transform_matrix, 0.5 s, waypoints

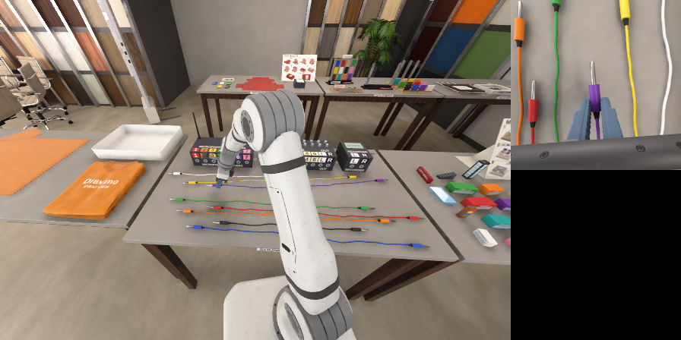R 567 239 900, 2 34 -94, 100 -9 -1, 13. Base. Camera 5 139 1490, 73 -10 -68, -13 -99 0
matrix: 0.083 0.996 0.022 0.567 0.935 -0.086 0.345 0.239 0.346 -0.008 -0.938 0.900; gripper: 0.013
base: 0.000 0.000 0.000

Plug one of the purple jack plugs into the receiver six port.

matrix: 0.421 0.895 0.146 0.580 0.841 -0.446 0.306 0.221 0.339 -0.006 -0.941 0.916; gripper: 0.000
